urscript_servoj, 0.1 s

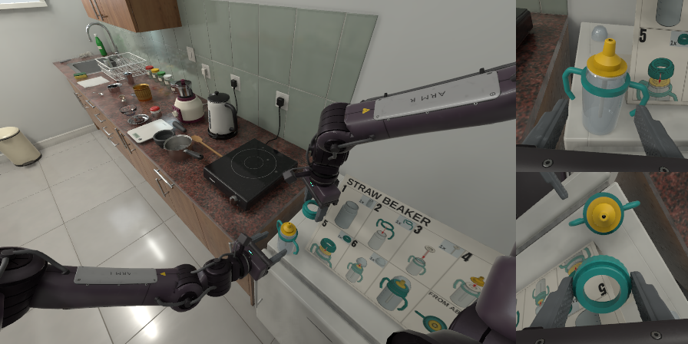R joints -44 137 30 113 -56 20 -122, 448 -278 209, -1 0 -100, 100 1 -1, 59. L joints 70 20 -126 98 24 -18 -109, 430 -156 94, 39 -84 -38, -90 -43 2, 70. Torso joints 833. Base. Camera 136 -24 699, 70 -20 -68, -27 -96 0
servoj([-0.7593, 2.3837, 0.5209, 1.9795, -0.9792, 0.3541, -2.1296]) # right
rq_move(117) # right
servoj([1.2182, 0.3570, -2.1979, 1.7156, 0.4173, -0.3082, -1.9028]) # left
rq_move(93) # left
set_torso([0.833])
set_base([0.000, 0.000, 0.0000])

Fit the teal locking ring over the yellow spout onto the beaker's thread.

servoj([-0.8884, 2.4666, 0.6108, 1.9639, -0.9367, 0.3004, -2.0578]) # right
rq_move(140) # right
servoj([1.1858, 0.3648, -2.1895, 1.6776, 0.4374, -0.2305, -1.9469]) # left
